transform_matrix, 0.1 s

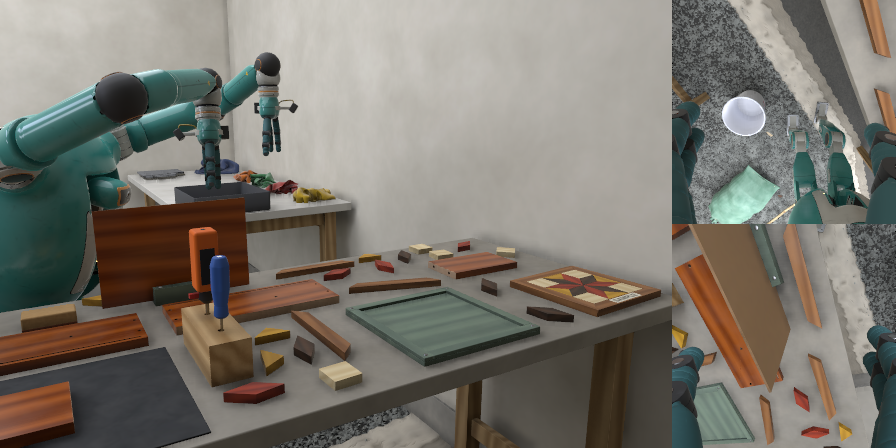R 444 -77 260, 5 -17 -98, -25 95 -18, 126, tips 0 -75 146, 12 74 147, -12 74 147. L 532 233 314, 0 -1 -100, 0 -100 1, 126, tips 0 75 145, 12 -74 147, -12 -74 147. Base. Camera 816 -1362 432, -6 98 -21, 100 6 -1
right matrix: -0.968 -0.246 0.051 0.444 -0.252 0.953 -0.169 -0.077 -0.007 -0.177 -0.984 0.260; gripper: 0.126; thumb: 0.000 -0.075 0.146; index: 0.012 0.074 0.147; middle: -0.012 0.074 0.147
left matrix: 1.000 0.001 -0.003 0.532 0.001 -1.000 -0.006 0.233 -0.003 0.006 -1.000 0.314; gripper: 0.126; thumb: 0.000 0.075 0.145; index: 0.012 -0.074 0.147; middle: -0.012 -0.074 0.147
base: 0.000 0.000 0.000

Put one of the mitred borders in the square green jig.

right matrix: -0.968 -0.246 0.052 0.443 -0.252 0.953 -0.169 -0.076 -0.008 -0.177 -0.984 0.261
left matrix: 1.000 0.000 -0.002 0.531 0.000 -1.000 -0.007 0.233 -0.002 0.007 -1.000 0.316
base: 0.048 -0.014 0.014
